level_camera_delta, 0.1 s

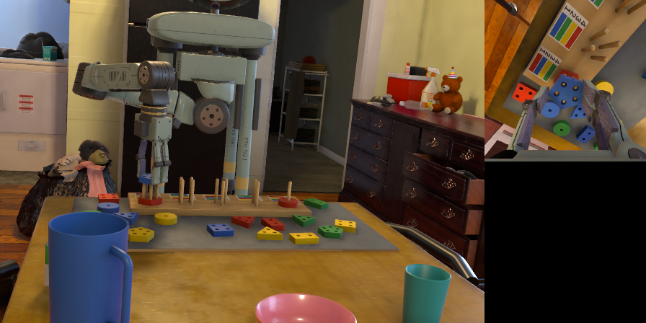R -202 350 1464, 0 100 0, 75 0 -66, 57. Base. Camera 451, 2 20 98, 100 -8 0

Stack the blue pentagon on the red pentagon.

R500519500500500500490
